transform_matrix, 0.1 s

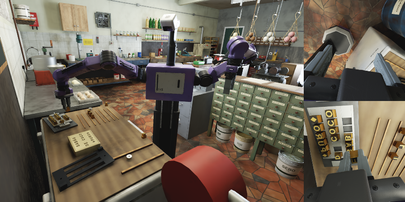R 275 -680 123, -1 0 -100, -85 53 1, 17. L 400 290 338, 1 0 -100, 87 -50 1, 94. Base. Camera 1220 -46 562, -93 -6 -36, -8 100 3
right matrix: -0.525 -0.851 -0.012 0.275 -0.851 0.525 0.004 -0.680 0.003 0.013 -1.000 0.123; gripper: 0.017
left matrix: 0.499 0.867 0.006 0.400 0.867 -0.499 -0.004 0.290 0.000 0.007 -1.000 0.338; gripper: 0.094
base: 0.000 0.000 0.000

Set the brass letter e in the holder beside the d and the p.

right matrix: -0.625 -0.781 -0.005 0.320 -0.781 0.625 0.000 -0.702 0.003 0.004 -1.000 0.109; gripper: 0.000
left matrix: 0.499 0.867 0.006 0.400 0.867 -0.499 -0.003 0.290 0.000 0.006 -1.000 0.338
